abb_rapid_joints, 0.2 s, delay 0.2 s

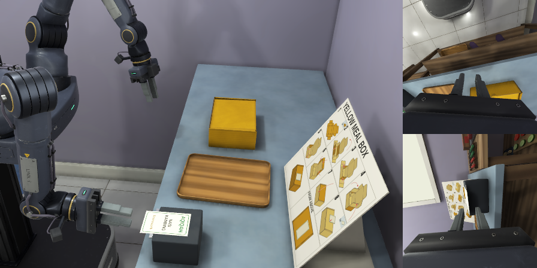R joints 33 63 -22 113 -41 -91 -91, 487 -393 877, 99 2 -14, -14 2 -99, 26. L joints -34 35 -27 118 -6 19 -5, 442 122 951, 24 -9 -97, 35 94 0, 26. Torso joints 579. Base. Camera 744 -1122 1593, -9 84 -53, 99 11 2
T_ROB_R: MoveAbsJ [32.8,63.2,-21.8,113.3,-41.5,-91.3,-91.1], vmax, fine, tool0;
T_ROB_R: g_MoveTo 26.0;
T_ROB_L: MoveAbsJ [-33.8,35.0,-27.1,118.5,-5.9,18.7,-4.8], vmax, fine, tool0;
T_ROB_L: g_MoveTo 25.5;
Set_torso [579.0];
Set_base [0.0,0.0,0.0];

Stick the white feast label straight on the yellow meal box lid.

T_ROB_R: MoveAbsJ [32.9,63.8,-21.7,112.6,-40.9,-92.0,-92.1], vmax, fine, tool0;
T_ROB_L: MoveAbsJ [-33.8,35.0,-27.1,118.5,-5.9,18.6,-4.9], vmax, fine, tool0;
Set_base [0.1,0.0,0.0];
